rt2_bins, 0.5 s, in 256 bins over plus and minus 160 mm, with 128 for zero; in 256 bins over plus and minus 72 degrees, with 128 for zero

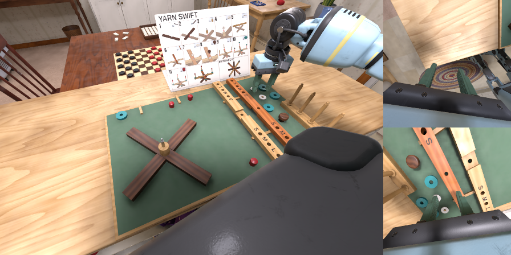R 479 -510 899, -1 0 -100, 39 92 0, 43. L 415 354 1025, 0 0 -100, -63 -77 0, 50. Base. Head -30 51. Camera 192 -38 1268, 54 -32 -78, -51 -86 0

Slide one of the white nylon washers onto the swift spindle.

0 131 87 100 128 128 127 156 128 128 128 128 128 128 138 128 128 128 128 128
